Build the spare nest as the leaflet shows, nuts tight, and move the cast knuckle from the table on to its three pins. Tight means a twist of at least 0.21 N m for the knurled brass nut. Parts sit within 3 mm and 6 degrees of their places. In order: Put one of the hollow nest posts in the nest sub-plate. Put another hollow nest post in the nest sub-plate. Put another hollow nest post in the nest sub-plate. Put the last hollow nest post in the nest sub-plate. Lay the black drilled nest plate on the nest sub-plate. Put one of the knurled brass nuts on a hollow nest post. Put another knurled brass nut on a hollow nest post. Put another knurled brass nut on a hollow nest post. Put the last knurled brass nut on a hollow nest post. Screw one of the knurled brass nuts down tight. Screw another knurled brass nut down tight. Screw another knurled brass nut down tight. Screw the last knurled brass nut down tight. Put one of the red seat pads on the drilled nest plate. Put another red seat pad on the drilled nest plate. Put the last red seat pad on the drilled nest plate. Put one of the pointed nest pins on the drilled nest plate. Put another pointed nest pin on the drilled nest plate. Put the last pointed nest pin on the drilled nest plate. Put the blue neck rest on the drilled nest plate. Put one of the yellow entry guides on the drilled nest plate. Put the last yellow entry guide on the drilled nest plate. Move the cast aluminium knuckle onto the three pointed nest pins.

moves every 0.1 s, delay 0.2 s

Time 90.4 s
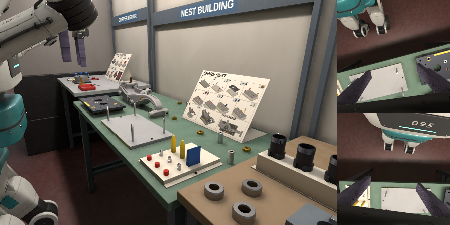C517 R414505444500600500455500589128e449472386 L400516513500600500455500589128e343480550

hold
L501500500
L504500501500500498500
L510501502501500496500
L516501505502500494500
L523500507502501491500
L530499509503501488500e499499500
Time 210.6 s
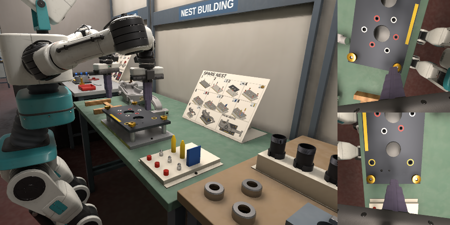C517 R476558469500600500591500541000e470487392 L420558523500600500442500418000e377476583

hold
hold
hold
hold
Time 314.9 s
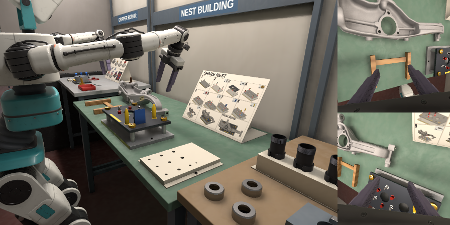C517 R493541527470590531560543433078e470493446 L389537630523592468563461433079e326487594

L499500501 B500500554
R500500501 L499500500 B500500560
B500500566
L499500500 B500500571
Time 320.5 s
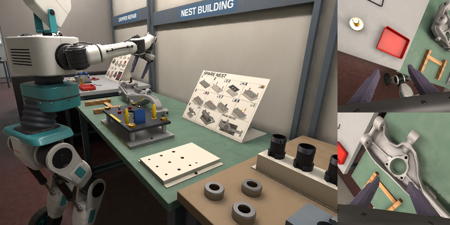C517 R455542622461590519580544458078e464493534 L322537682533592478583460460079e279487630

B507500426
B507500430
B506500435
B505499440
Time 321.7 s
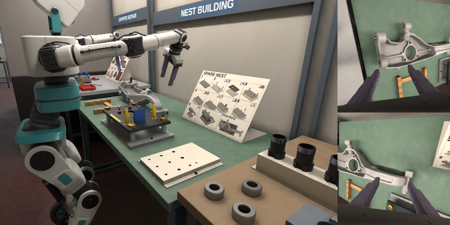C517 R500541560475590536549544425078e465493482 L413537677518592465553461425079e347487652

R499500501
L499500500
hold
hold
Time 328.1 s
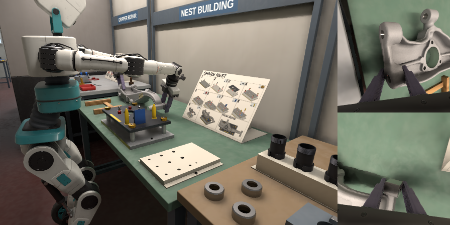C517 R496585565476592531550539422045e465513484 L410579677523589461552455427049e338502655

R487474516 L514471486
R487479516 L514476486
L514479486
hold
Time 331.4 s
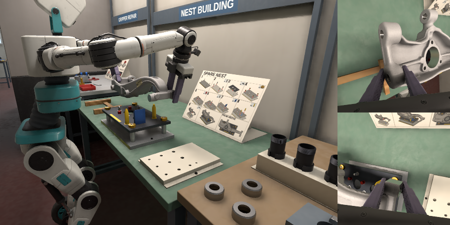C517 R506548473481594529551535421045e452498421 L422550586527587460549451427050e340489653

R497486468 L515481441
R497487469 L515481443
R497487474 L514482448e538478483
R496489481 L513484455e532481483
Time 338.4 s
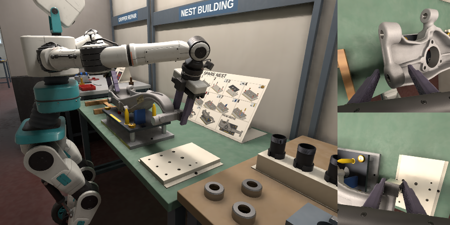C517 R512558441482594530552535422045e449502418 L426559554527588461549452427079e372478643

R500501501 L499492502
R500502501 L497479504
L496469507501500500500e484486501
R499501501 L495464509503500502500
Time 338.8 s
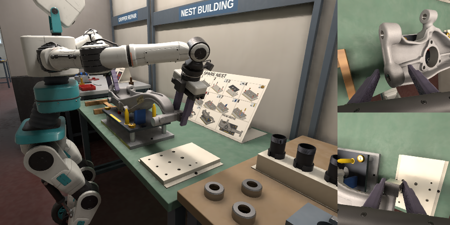C517 R512559441482594530552535422045e449502418 L426555555527588461549452427079e369477644

R499501501 L495464509505500504500
R499502501 L494469508507501505500
L496479506506501504500
L498491503
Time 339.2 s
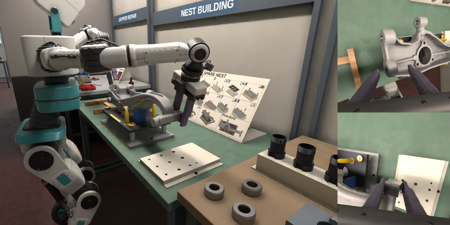C517 R512559441482594530552535422044e449502417 L423540558523592467551460424079e365470642

R499501501500500501534
hold
hold
hold
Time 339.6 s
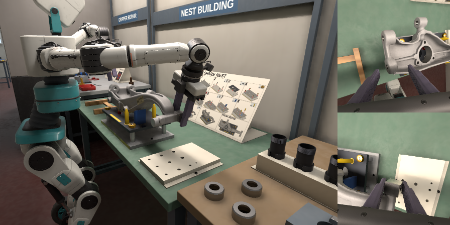C517 R512559441481594530552535422044e449502418 L423537559521593469552462423079e365468641

hold
hold
hold
hold
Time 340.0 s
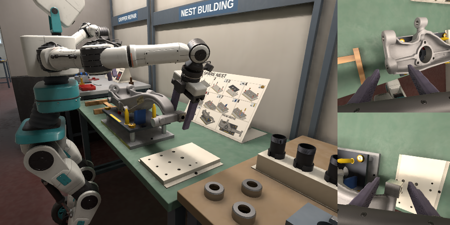C517 R511560441481594530552535422078e449502418 L423537559521593469552462423079e365468641

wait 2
R501493499
R502481497
R503472496498500498500
R504470495494500496500
R505471493490500494500
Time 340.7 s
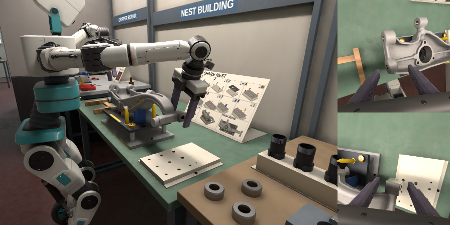C517 R512554440481594530552535422078e450500419 L423537559521593469552462423079e365468641

R505472493488500493500
R505475494488500493500e496487498
R504480495490500494500
R503487497494500496500
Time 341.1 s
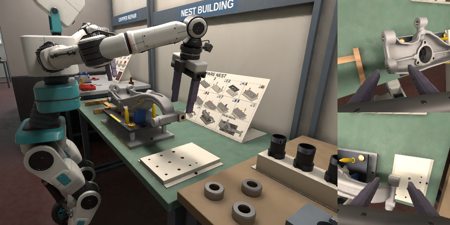C517 R514540437492599513555515418078e448494418 L423538559521593469552462423079e365469641

R501495498
hold
hold
hold
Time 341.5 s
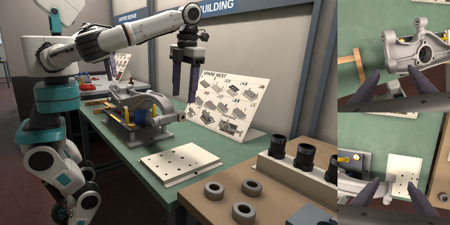C517 R515537436496600508555509417078e448493417 L423537559521593469552462423079e365469641

hold
hold
R500501501
hold
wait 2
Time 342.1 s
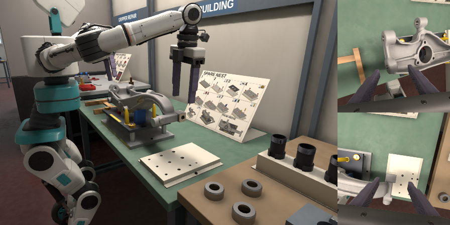C517 R515537436495600508555509417078e448493417 L423537559521593469552462423079e365469641

hold
hold
hold
hold
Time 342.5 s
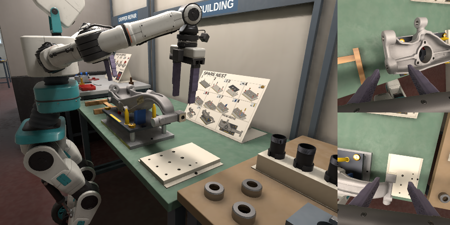C517 R515537436495600508555509417078e448493417 L423537559521593469552462423079e365469641

hold
hold
hold
hold
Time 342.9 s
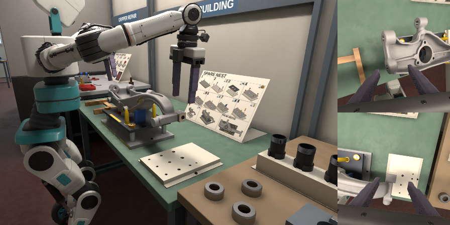C517 R515537436495600508555509417078e448493417 L423537559521593469552462423079e365469641

done
